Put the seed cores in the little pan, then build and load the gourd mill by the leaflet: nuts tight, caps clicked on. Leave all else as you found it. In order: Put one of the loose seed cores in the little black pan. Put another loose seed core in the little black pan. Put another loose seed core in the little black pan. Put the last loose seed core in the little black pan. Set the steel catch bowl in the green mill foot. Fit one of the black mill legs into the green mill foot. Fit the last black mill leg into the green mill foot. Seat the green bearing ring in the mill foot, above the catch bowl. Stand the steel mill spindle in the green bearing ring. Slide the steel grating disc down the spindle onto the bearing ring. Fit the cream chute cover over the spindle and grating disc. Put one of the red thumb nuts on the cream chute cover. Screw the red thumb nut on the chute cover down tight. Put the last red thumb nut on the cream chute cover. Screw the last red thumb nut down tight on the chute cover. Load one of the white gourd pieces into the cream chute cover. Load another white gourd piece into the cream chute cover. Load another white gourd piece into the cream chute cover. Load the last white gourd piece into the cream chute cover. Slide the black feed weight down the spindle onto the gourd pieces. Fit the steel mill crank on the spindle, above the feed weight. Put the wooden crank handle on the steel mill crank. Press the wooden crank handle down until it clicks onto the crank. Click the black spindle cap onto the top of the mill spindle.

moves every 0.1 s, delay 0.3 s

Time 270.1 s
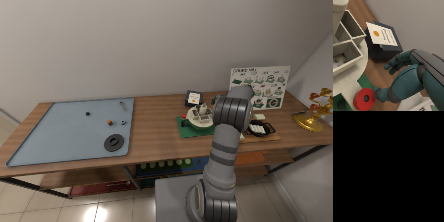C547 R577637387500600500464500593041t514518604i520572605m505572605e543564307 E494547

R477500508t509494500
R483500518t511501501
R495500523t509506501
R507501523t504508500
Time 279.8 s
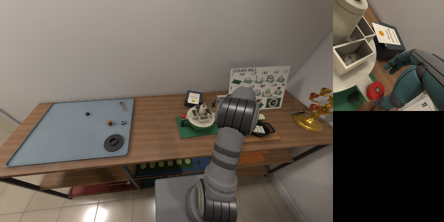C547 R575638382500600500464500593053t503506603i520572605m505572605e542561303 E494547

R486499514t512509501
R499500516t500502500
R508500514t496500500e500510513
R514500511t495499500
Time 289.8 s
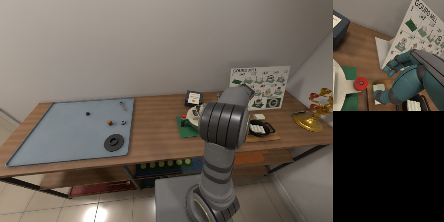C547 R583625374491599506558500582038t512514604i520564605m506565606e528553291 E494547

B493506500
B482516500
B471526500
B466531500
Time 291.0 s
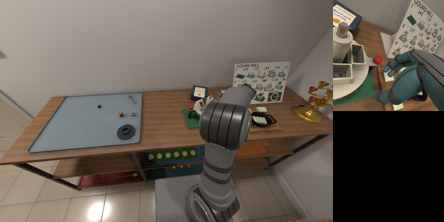C547 R584625374490599507559500581038t512514604i520564605m506565606e529554291 E494547

hold
Ri500501500m500499499
Rt500494501i499507501m499491496
Rt500486501i496516501m498479483
Rt500479500i495519500m499474466
Rt501481498i495517497m501482467
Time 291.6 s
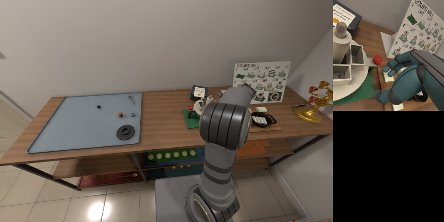C547 R584625374490599507559500581038t512514604i520565605m506565605e529553291 E494547

Ri496510497m501492477
Rm501498488
hold
hold
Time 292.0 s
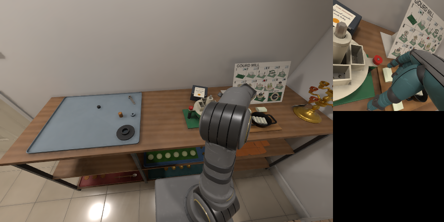C547 R584625374490599507559500581054t512495605i515585605m505538575e529553291 E494547

hold
hold
hold
hold
hold
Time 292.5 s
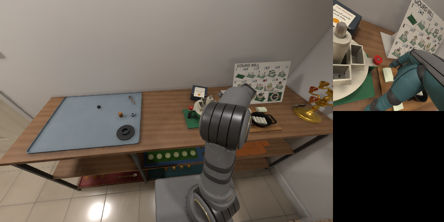C547 R584625374490599507559500581059t513489603i513586605m506536563e529553291 E494547

R509506496503506503500t500511501i500494500
R517514492507512506500t500516501i500488500
R528522487512519510500t500515501i500488500
R534527484515523511500t500505500i500497500m500500499
R538529482516525512500t500514500i500488500m500500498
R539530480516526511500t500502500i500497500m500501500
R539530479516525510500
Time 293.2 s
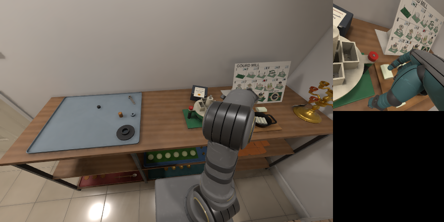C547 R588629372485598515567499574040t513503604i513575605m506536563e531553291 E494547

R538529478517525509500m500500501e518508514
R540529476518525508500i500502500e511514526
R542529476519526507500
R541526477517524505500
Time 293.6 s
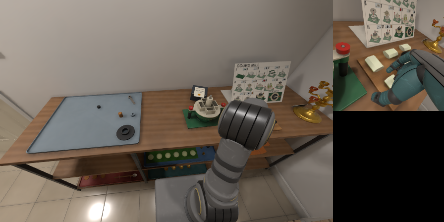C547 R601639367480590538586498550032t513509605i513570605m506537562e540554291 E494547

R536522480515521503500
R525514486510515502500
R513507493506508501500
R504502498
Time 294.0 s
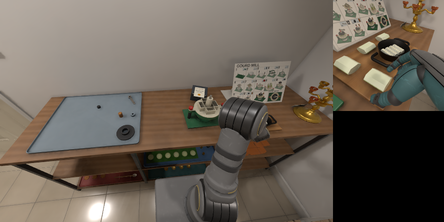C547 R615649359486578561597499523035t513507604i513572605m506536563e544560301 E494547

hold
hold
hold
hold
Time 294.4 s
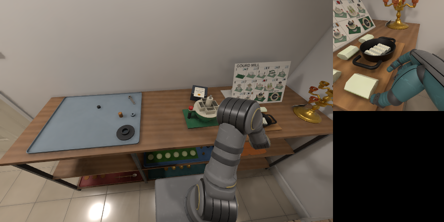C547 R622652356493572569600500510035t513507604i513572605m506536563e546564307 E494547

R499508508
R498516515
R497521520
R497520519499500500500t500503500i500497500
R498514513t500505500i500495500
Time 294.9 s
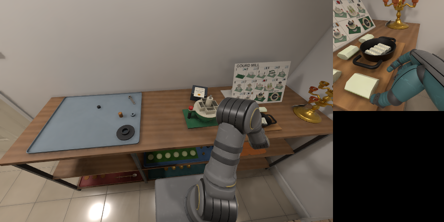C547 R621653357493572569600500510035t513507604i513572605m506536563e546564307 E494547

R499508508i500495500
Rt499505500i500495500
Rt499504500i500495500
Rt499500500i500498500
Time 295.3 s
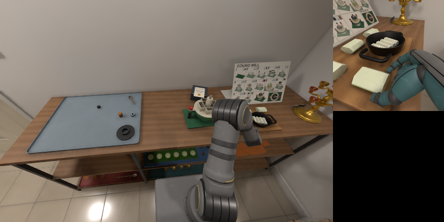C547 R621660362493572569600500510030t513510604i513569605m506536563e546570313 E494547

Rt500504500i500495500m500500498
Rt501505500i501494500m500500497
Rt501507499
Ri500493499m500500497
Rt500507499i500493499m500500497
hold
R500498501m500500497
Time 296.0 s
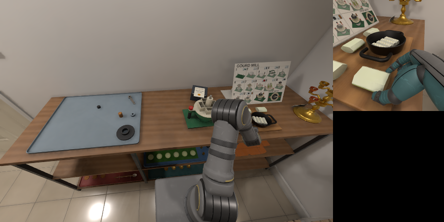C547 R621660363493572569600500510027t513512605i513566606m506536560e546571314 E494547

R500487501500499500500
R499473504499497499500
R496457514495491498500
R493449523490485497500
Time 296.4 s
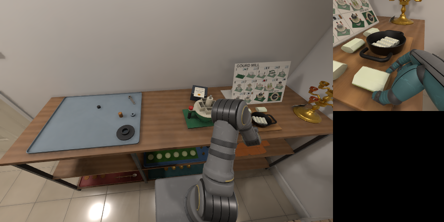C547 R620660363493572569600500510026t513512604i513565605m506537557e546571314 E494547

R492450526488483496500e511471458
R494455524489485495500e514479463
R496459522490486495500
R494456526490483495500
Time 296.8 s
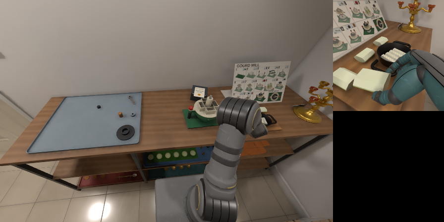C547 R618646368487577562598499522026t513512604i512565605m506537556e546563306 E494547

R491452531487479494500
R486454533483476492500
R482460533481474489500
R479472531482473487500
